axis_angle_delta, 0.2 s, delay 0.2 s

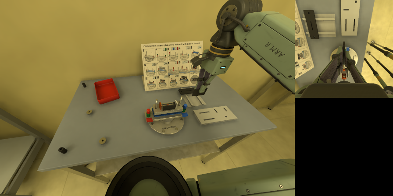R 581 -220 1047, 1 0 -100, -98 -19 0, 4. Base. Head 2 45. Camera 237 3 1329, 70 2 -71, 3 -100 0

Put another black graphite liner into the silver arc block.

position: -0.7 8.5 2.7; rotation: 0.83 0.54 -0.11 0.4; gripper: 0.0
base: 0.0 0.0 0.0
